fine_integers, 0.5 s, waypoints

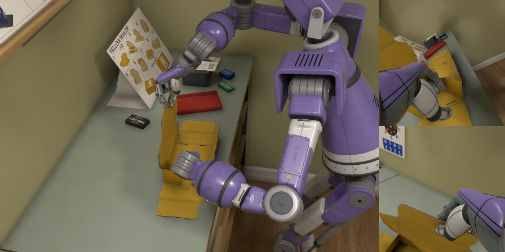R 501 168 1068, -4 27 -96, 98 22 2, 0, tips 13 37 124, 22 49 125, 5 50 125, -10 43 56. L 372 267 872, 5 -15 -99, -37 92 -16, 38, tips 15 -20 124, 23 -72 125, 6 -74 125, -10 -40 66. Base. Camera -61 1258 1921, 32 -72 -61, -92 -38 -4
50089,16817,106788,-18308,-22864,-2724,0,1349,3710,12373,2244,4930,12520,480,4964,12468,-1015,4289,5573,37191,26668,87216,-5867,30570,-2472,3817,1534,-1996,12405,2315,-7221,12512,626,-7405,12453,-1010,-4029,6633,0,0,0

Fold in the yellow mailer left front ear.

50067,16764,106345,-18323,-22856,-2649,0,1612,6067,11386,2037,3973,12114,499,3939,11874,-1013,4250,5606,35062,23103,86384,-5899,30832,-144,3827,1536,-1987,12404,2417,-7320,12512,626,-7313,12553,-1009,-4037,6634,-8,-4,1
